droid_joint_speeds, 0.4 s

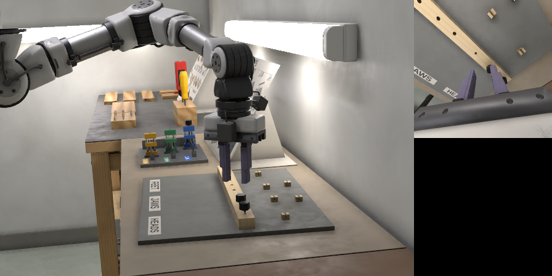R joints -25 108 101 101 73 77 -126, 707 -210 87, -1 0 -100, 81 -58 -1, 30. Torso joints 621. Base. Camera 511 -1314 404, 12 97 -21, 99 -14 -5

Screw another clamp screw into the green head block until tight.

[0.11, -0.03, 0.05, -0.08, 0.03, -0.02, -0.10, 0.73, 0.000, 0.000, 0.000, 0.000]
